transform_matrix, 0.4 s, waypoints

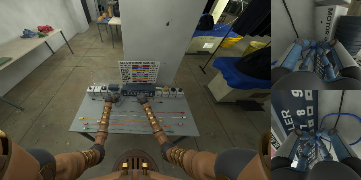R 775 -74 54, 70 2 -71, -49 74 -46, 11, tips 0 -14 174, 17 -5 176, -4 17 176, -11 0 172. L 784 223 54, 70 -7 -71, 54 70 46, 11, tips 0 14 174, 17 5 176, -4 -17 177, -11 0 173. Base. Head 0 50. Camera 114 1 973, 64 0 -77, 0 -100 0
right matrix: -0.515 -0.492 0.702 0.775 -0.676 0.737 0.019 -0.074 -0.526 -0.464 -0.712 0.054; gripper: 0.011; thumb: 0.000 -0.014 0.174; index: 0.017 -0.005 0.176; middle: -0.004 0.017 0.176; ring: -0.011 0.000 0.172
left matrix: -0.471 0.541 0.697 0.784 0.709 0.702 -0.065 0.223 -0.525 0.463 -0.714 0.054; gripper: 0.011; thumb: 0.000 0.014 0.174; index: 0.017 0.005 0.176; middle: -0.004 -0.017 0.177; ring: -0.011 0.000 0.173
base: 0.000 0.000 0.000
head: -0.001 0.872

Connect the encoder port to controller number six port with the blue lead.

right matrix: -0.515 -0.492 0.702 0.781 -0.676 0.737 0.020 -0.074 -0.527 -0.464 -0.712 0.054; gripper: 0.000; thumb: 0.000 -0.013 0.174; index: 0.008 0.000 0.171; middle: 0.000 0.008 0.171; ring: -0.009 0.000 0.171
left matrix: -0.472 0.540 0.697 0.791 0.709 0.702 -0.065 0.223 -0.525 0.463 -0.714 0.054; gripper: 0.000; thumb: 0.000 0.013 0.173; index: 0.007 0.000 0.171; middle: 0.000 -0.007 0.171; ring: -0.009 0.000 0.172
